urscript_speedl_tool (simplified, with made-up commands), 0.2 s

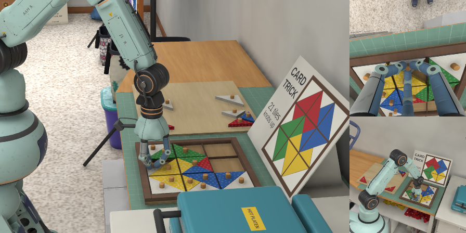R -51 806 1423, 0 100 0, 50 0 87, 8, tips 0 -11 146, 10 6 146, -11 6 146. Base. Camera 842, 1 42 91, 100 -2 0

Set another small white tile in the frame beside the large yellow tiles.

speedl(in_tool([0.002, 0.000, -0.001, 0.00, 0.00, 0.00]), a=5)
rq_move(250)
set_thumb([0.000, -0.071, 0.034])
set_index([0.082, 0.050, 0.052])
set_middle([-0.083, 0.050, 0.052])
set_base([0.000, 0.000, 0.00])
